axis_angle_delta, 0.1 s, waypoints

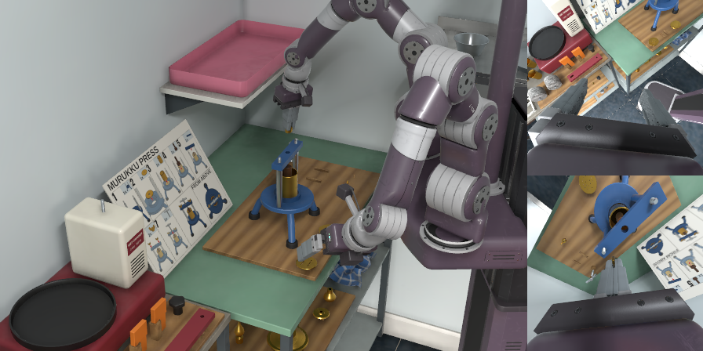R 368 -415 316, 10 -14 -98, 87 50 2, 3. L 327 241 350, 40 -55 -73, -91 -31 -26, 94. Base. Camera 472 1498 1269, -2 -86 -50, -100 2 0

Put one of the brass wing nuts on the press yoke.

right position: -1.4 -1.5 0.3; rotation: -0.25 0.21 0.95 2.5; gripper: 0.0
left position: 0.0 0.0 0.0; rotation: 0.54 -0.64 0.55 0.1
base: 0.0 0.0 0.0
